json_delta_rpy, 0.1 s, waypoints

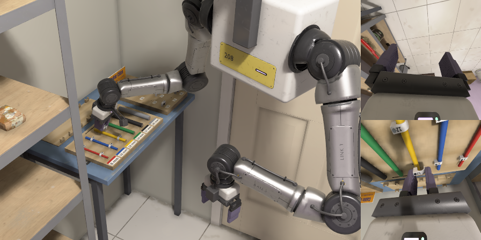R 263 -537 873, 9 -28 -96, 94 34 -1, 21. L 274 111 932, 0 0 -100, 0 100 0, 94. Base. Camera 1010 741 1903, -55 -61 -57, -75 66 2

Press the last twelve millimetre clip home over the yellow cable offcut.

{"right": {"position": {"x": -1.6, "y": -32.0, "z": -5.0}, "rotation": {"roll": 14.8, "pitch": 5.1, "yaw": 0.8}, "grip": 0.00}, "left": {"position": {"x": 0.5, "y": -1.1, "z": 0.0}}, "base": {"forward": 0.1, "left": -0.1, "turn_left": 0.0}}
